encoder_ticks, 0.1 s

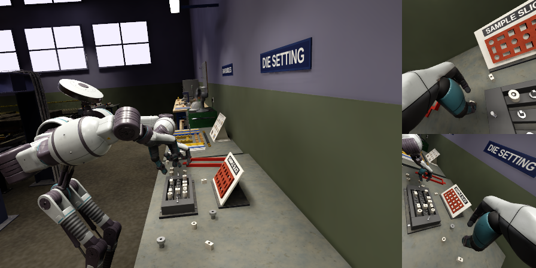R joints 122 69 -77 75 123 -74 -49, 774 -506 1183, 12 16 -98, 57 79 20, 16, tips 21 33 153, 23 84 155, 9 54 93. L joints 111 41 -88 123 48 -106 110, 668 112 972, 4 2 -100, -84 -54 -4, 17, tips 22 -32 153, 23 -84 155, 9 -54 92. Torso joints 431. Base. Camera 1060 -1370 1497, -17 96 -22, 98 16 -8
3432,2837,1173,2897,3449,1212,1488,16,21,33,153,23,84,155,9,54,93,3312,2512,1044,3450,2589,846,3295,17,22,-32,153,23,-84,155,9,-54,92,431,0,0,2048

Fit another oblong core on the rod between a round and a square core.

3433,2837,1173,2897,3448,1211,1489,16,21,33,153,23,84,154,8,54,93,3300,2575,1037,3478,2584,845,3314,17,21,-32,153,23,-84,155,9,-55,93,431,0,0,2048
